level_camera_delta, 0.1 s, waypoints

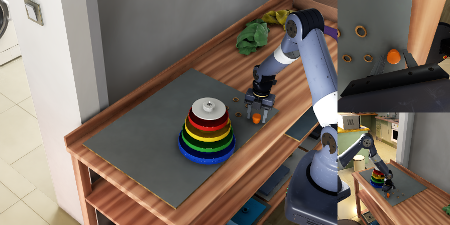R 357 1248 1431, 0 100 1, 91 1 -42, 53. Base. Camera 1280, 0 65 76, 100 0 0

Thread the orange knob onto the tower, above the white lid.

R500500500500501500480 B500500500
